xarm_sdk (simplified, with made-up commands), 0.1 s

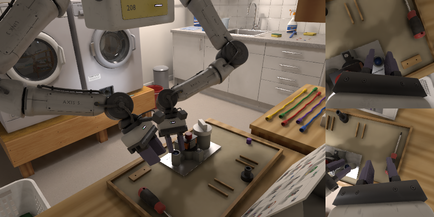R 348 -223 163, 55 25 -80, 42 -91 1, 34. L 299 -86 91, 56 -32 -77, -50 -87 -1, 28. Base. Camera 761 -579 570, -65 62 -43, 70 71 -4
right.set_servo_cartesian([348.1, -223.1, 162.6, 179.6, -36.9, 25.1])
right.set_gripper_position(304)
left.set_servo_cartesian([298.8, -86.2, 90.8, -179.6, -39.9, -30.4])
left.set_gripper_position(250)
base.move(0.0, 0.0, 0.0)

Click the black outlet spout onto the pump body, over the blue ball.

left.set_servo_cartesian([298.8, -86.4, 91.0, -179.6, -39.9, -30.4])
left.set_gripper_position(323)
base.move(0.0, 0.1, 0.0)
